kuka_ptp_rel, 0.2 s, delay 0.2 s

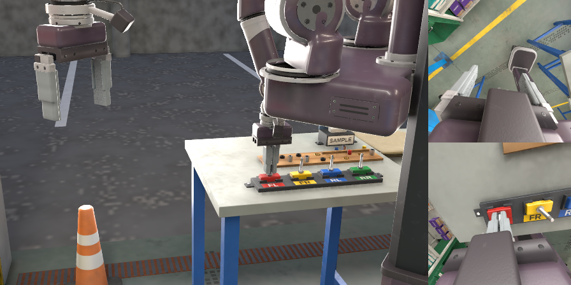R joints 1 61 32 109 0 -23 43, 285 -193 49, 0 0 -100, -70 -72 0, 7. L joints 43 16 18 107 0 39 -43, 324 433 356, 0 0 -100, 0 -100 0, 94. Torso joints 941. Base. Camera -262 970 562, 50 -80 -33, -85 -53 1

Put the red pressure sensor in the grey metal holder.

R: PTP_REL {A1 -0.04, A2 0.03, A3 -0.03, A4 -0.05, A5 0.08, A6 0.08, A7 -0.05}
R: GRIP(20.7)
